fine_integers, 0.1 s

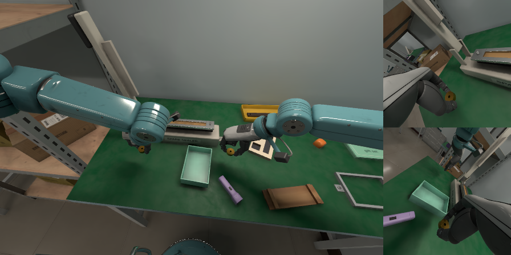R 434 -117 82, 0 0 -100, 37 93 0, 11, tips 16 28 124, 16 64 125, 7 44 64. L 422 187 94, 0 0 -100, -44 -90 0, 10, tips 15 -29 124, 15 -65 125, 7 -44 64. Base. Camera 156 4 514, 66 3 -75, 5 -100 0
43445,-11674,8211,5957,30820,32,1077,1555,2817,12405,1553,6414,12534,656,4374,6450,42216,18692,9373,30592,-7057,-16,1039,1505,-2888,12425,1528,-6496,12546,680,-4358,6445,0,0,0

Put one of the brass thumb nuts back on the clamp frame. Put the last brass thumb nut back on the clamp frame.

43860,-11402,10374,3406,31253,15,0,1649,4076,12093,1721,5204,12171,654,4471,6353,44514,18076,10639,31079,-4446,-44,0,1624,-4059,12080,1727,-5327,12187,677,-4355,6366,-1,-1,1
